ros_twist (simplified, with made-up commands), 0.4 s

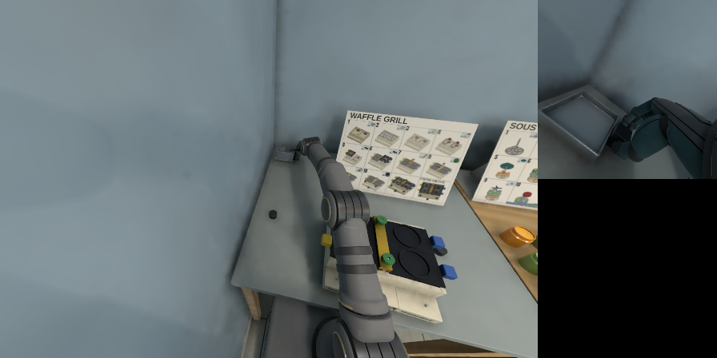R 731 189 23, 20 21 -96, 98 -2 20, 20, tips 13 21 104, 20 53 106, 5 53 105. Base. Camera 19 176 563, 69 15 -71, 21 -98 0

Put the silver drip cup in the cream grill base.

twist: {linear: {x: -0.001, y: -0.001, z: 0.015}, angular: {x: 0.00, y: 0.00, z: -0.01}}
gripper: {position: 0.004}
thumb: {thumb_x: 0.001, thumb_y: 0.014, thumb_z: -0.005}
index: {index_x: 0.000, index_y: -0.004, index_z: -0.002}
middle: {middle_x: 0.000, middle_y: -0.004, middle_z: -0.002}
cmd_vel: {linear: {x: 0.000, y: 0.000}, angular: {z: 0.000}}
